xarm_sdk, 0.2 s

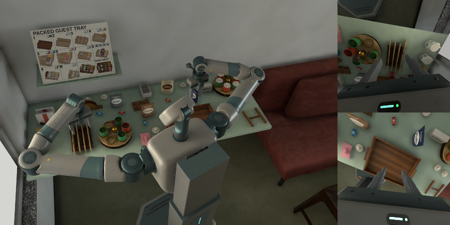R 400 -360 241, 1 0 -100, 0 -100 0, 58. L 539 324 219, 17 0 -99, -1 100 0, 86. Base. Camera -576 509 1558, 54 -38 -75, -54 -84 4
right.set_servo_cartesian([399.6, -360.3, 241.3, 179.8, -0.4, 0.1])
right.set_gripper_position(385)
left.set_servo_cartesian([539.3, 324.0, 218.8, -179.9, 9.7, -179.6])
left.set_gripper_position(570)
base.move(0.0, 0.0, 0.0)

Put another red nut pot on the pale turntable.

right.set_servo_cartesian([399.3, -360.4, 241.5, 179.8, -0.4, 0.1])
left.set_servo_cartesian([612.3, 310.9, 214.3, -180.0, 19.6, -179.6])
left.set_gripper_position(407)
base.move(0.0, -0.1, 0.0)
